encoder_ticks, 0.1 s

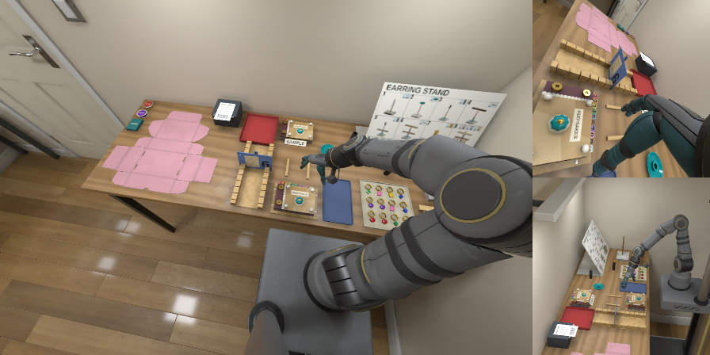R joints 67 14 66 134 30 26 -79, 387 64 118, -9 -6 -99, 63 77 -10, 81, tips 13 -10 103, 18 89 104, 3 90 105. Torso joints 552. Base. Head 9 60. Camera 6 170 708, 50 8 -86, 16 -99 0
2808,2208,2802,3568,2395,2345,1148,81,13,-10,103,18,89,104,3,90,105,552,0,0,2048,2155,2728

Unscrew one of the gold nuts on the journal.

2897,2244,2923,3609,2432,2312,1064,81,13,-10,103,18,89,104,3,90,105,553,0,0,2048,2155,2727
